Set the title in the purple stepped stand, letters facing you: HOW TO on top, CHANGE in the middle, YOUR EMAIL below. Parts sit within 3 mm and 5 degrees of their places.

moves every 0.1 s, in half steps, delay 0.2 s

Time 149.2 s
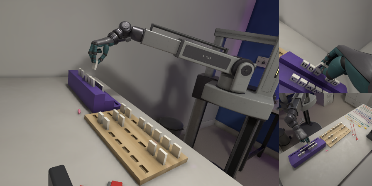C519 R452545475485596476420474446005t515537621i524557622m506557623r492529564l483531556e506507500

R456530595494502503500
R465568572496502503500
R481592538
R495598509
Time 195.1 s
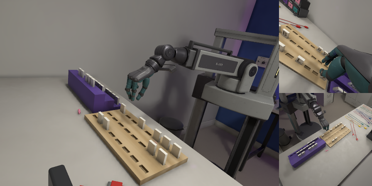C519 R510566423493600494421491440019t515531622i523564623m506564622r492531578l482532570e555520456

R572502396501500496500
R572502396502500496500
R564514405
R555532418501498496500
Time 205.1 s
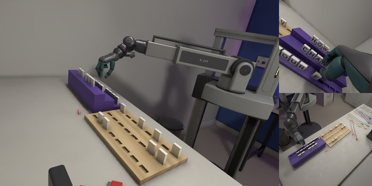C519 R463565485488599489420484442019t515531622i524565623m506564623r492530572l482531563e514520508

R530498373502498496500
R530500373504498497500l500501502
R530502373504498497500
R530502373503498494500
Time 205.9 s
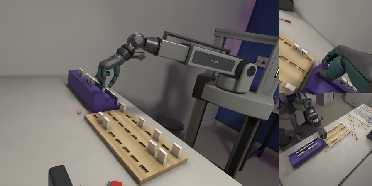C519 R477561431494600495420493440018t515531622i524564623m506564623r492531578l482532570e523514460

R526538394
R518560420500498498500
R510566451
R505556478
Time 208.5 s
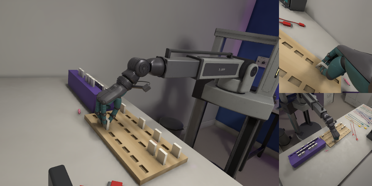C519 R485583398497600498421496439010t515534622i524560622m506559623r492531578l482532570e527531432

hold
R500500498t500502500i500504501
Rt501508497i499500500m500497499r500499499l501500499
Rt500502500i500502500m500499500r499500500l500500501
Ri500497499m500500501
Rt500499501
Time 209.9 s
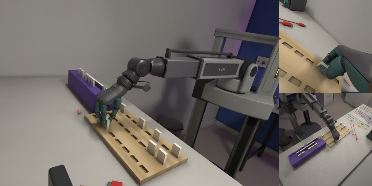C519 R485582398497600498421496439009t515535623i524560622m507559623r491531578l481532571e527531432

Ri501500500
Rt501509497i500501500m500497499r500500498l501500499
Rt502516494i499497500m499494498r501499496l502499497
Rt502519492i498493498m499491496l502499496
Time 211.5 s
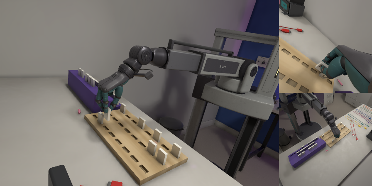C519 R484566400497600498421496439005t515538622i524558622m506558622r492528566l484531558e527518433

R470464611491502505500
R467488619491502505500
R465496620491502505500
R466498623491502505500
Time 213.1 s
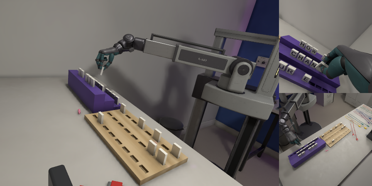C519 R457560498481594471420468449005t515538622i524558622m506558622r492528565l483531557e512520523

R500568498
R500542498
R500520498
hold
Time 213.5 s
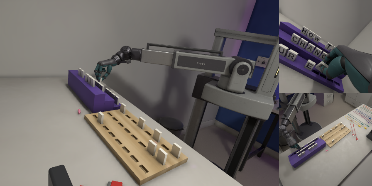C519 R456577501481594471420468450005t515538622i524558622m506558622r492528565l483531557e510537527

hold
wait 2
R501498496
hold
R501498496
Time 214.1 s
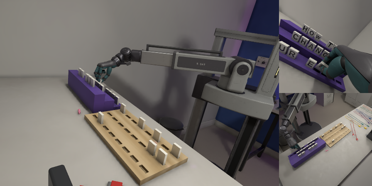C519 R456578501481594471420468450005t515538622i524558622m506558622r492528565l483531557e510537527

hold
Rt502515494i498492498m499491496r500501498l501500500
hold
R500502498498498502500
R502506500495498505500
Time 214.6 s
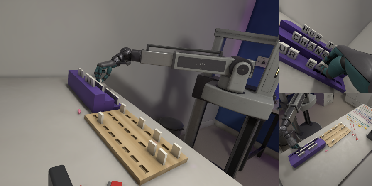C519 R456578501481594471420468450005t515538622i523558622m506558622r492529565l483531557e510537527

R504508502493498505500
R506508503496498503500
R504506502
R502504502
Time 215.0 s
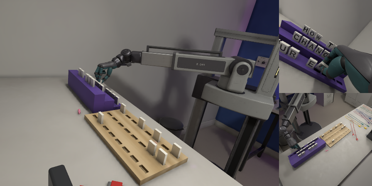C519 R457579501479592468421464450005t515538622i523558622m505558622r493529564l483531556e511539529

R502504502502500498500
R498502500505498495500
R494502497509498491500
R493502491516498488500
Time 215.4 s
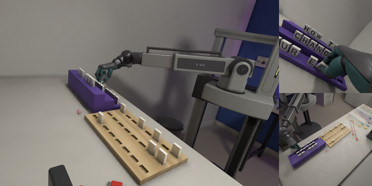C519 R458580502479592468421465449005t515538622i523558622m505558622r493529564l483531556e511540530

R494504487520498486500
R494504487522498487500
R494504487521500491500
R495506489517500494500
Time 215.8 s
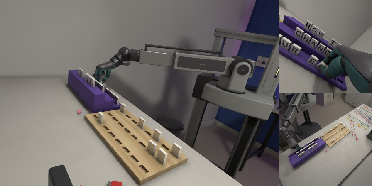C519 R457581501487596477420476445005t515538622i523558622m505558622r493529564l483531556e507537526

R499506490515500496500
R499504492510500497500
hold
hold
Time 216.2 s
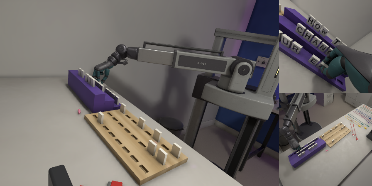C519 R456582499493599491419489442005t515538622i523558622m505558622r493529564l483531556e504533519

R502502498493500511500t501510496i499495498m500495497
R504502501485500520500t500502499i500499499m500499499r500500499
R502502500490500515500t500499500i500501500m500501500r500499500
Rr499500500
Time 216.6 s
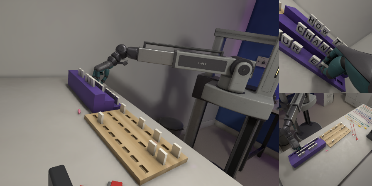C519 R456582499490599490420486442005t515537622i523558622m505558622r493529564l483531556e505534520

Rt500499500i500501500m500501500r500501500
Ri500501500m500501500r500501500
Rt500497500i500504501m500504500r500500499
R500500498t501494500i500505501m500505501r499500503l500500505
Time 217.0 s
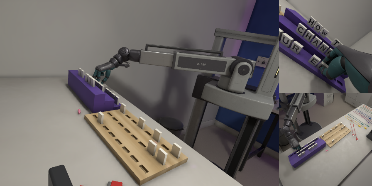C519 R456582499484598485421478443009t514536622i523559622m505559622r492529565l483531557e508536521

Rt501495500r499501506
Ri501502500m501501500r499501506l499501509
Rm501500500l500500505
Rr500501503l500500503
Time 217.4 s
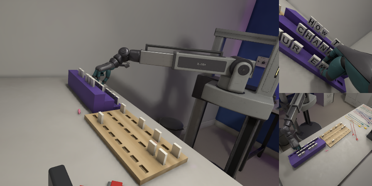C519 R456582499484598485421478443018t515531622i523564623m505564623r492529568l483531560e508537521

R500488498r500501503l500501502
R500468498r500501503l500501503
R505448489r499501503
R516430470l500501502
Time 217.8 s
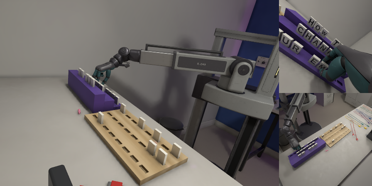C519 R456581500484598485421478443019t515530622i524565623m506564623r492531574l482531565e508536521

R532434442500500498500r500500502l500501502
R548464411502500496500l500501502
R558486392
R563496387502498498500l500500502
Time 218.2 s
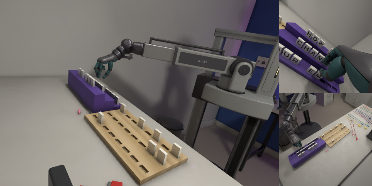C519 R461567491485598486421479443020t515530622i524565623m506564623r491532577l482532568e515523511

R562500389502498496500
R561500387502500496500
R561500387502500496500
R561502389502498496500
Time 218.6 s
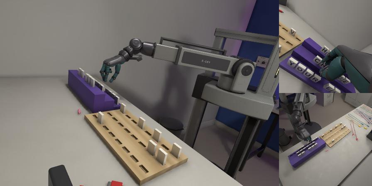C519 R473566469486598488421482442020t515530622i524565623m506564623r491531578l482532570e525522495

R561502389502498496500
R561500387502498496500
R561500389502498496500
R561500389503498494500
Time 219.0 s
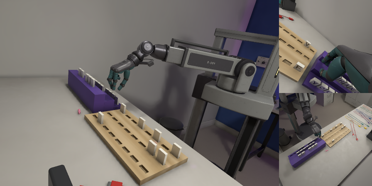C519 R487566444489599490420485441020t515530622i524565623m506564623r491531578l482532570e537521474

R561500389
R559500388502500496500
R561500387502500496500
R561500389502498496500
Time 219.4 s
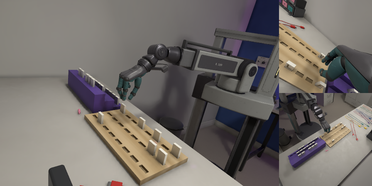C519 R501566420492599493420489440020t515530622i524565623m506564623r491531578l482532570e547520453

R560500391502498496500
R561500389501498496500
R561502389501498496500
R561502389502500496500
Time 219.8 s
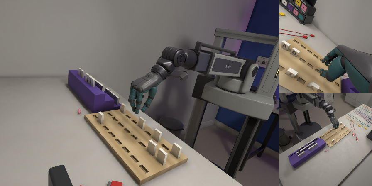C519 R515566395494600496420493440020t515530622i524565623m506564623r491531578l482532570e557519432

R555512398502500496500
R548528411
R534540436498498498500
R516544468
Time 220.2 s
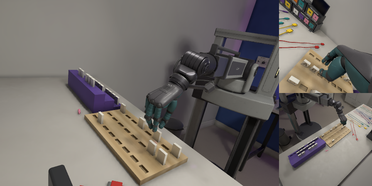C519 R528568371497600498420496440020t515530622i524565623m506564623r491531578l482532570e566519410

R505534491
R500516500
R498504502
hold
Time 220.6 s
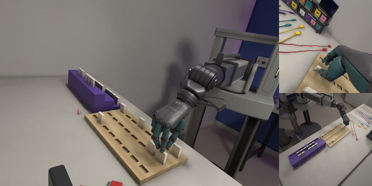C519 R533576362497600497421496439020t515530622i524565623m506564623r491531578l482532570e569526403

hold
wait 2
R498502502
R498502504
R498500502
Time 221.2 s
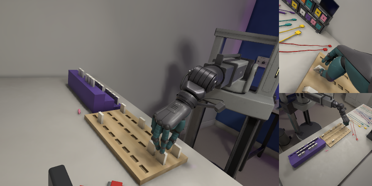C519 R533577362498600497421496439020t515530622i524565623m506564623r491531578l482532570e569526403

hold
hold
R498512500502500500500t500502500i500496499m500498500
R500524500t500505500i500493499m500495500
R500526500t500505500i500495499m500495500
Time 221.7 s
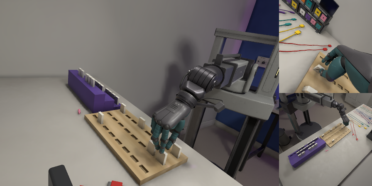C519 R533577362498600497421496439020t515530622i524565623m506564623r491531578l482532570e569527403

R498522500t500505500m500495500
R498512500t500504500i500498500m500495500
Rt500502500i500495499m500495500
Rt500499500m500500499
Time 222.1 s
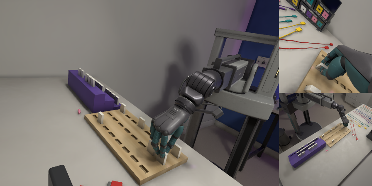C519 R533582362497600498421497439009t515535622i524559622m506559623r491531578l482532570e569531403

Rt500506498i499499500m500497499
Rt501514494i499498499m499495497r500499497l501499498
Rt502520492i498495498m499491496r500499496l502499496
Rt502519492i498492497m499490495r500499496
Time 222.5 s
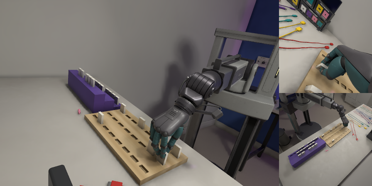C519 R533582362497600498421497439008t515534623i524556621m507557623r491531578l482532570e569531403

Rt502517493i498491497r500499496l502499496
R498496500r500499496l501499496
R498480500r500499496l501499496
R498458502r500499496l501499496
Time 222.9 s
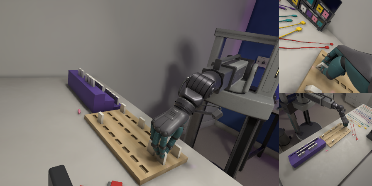C519 R533582362497600498421497439005t515537621i523558622m506557623r492530574l483531566e569531403

R498428504r500499496l501500497
R492408513r500499496l501500497
R472420547498500500500r500499496
R451446583496500501500
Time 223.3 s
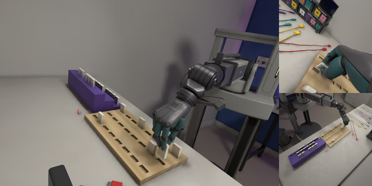C519 R533570363497600498421497439005t515537621i523558622m506557623r492529569l484530560e568518404

R440472605496500503500t501517493r500500496l500501499
R438490611496500503500
R435496613496502503500
R436498609496502503500
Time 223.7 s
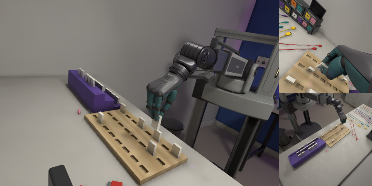C519 R524559379496600495421494439005t515537621i523558622m506557623r492528567l484530558e563513418

R436498611496502503500
R438498611496502503500
R438498611495500505500
R438496609493500505500
